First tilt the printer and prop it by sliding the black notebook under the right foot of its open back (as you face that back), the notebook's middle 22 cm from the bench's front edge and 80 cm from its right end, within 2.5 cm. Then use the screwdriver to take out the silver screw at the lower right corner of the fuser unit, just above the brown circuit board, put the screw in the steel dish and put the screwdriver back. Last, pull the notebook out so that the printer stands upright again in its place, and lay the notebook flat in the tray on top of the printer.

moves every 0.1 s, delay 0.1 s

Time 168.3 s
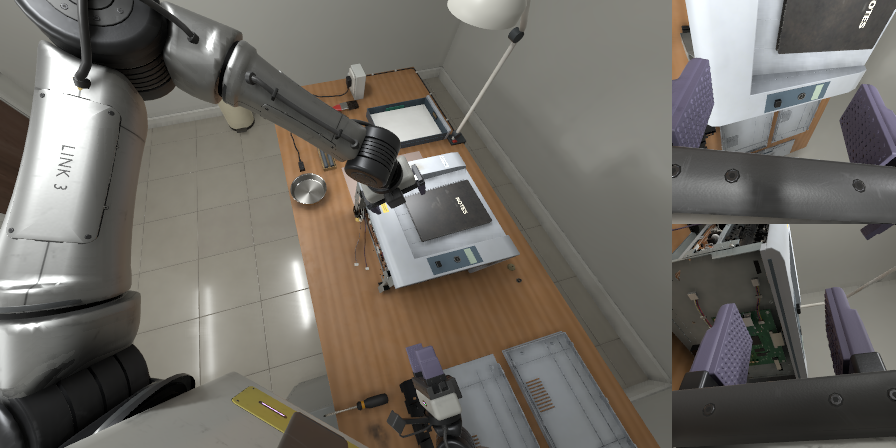C566 R547643244475501597500400501055e628605178 L537612322546588512585452523094e444533324 E524566

done
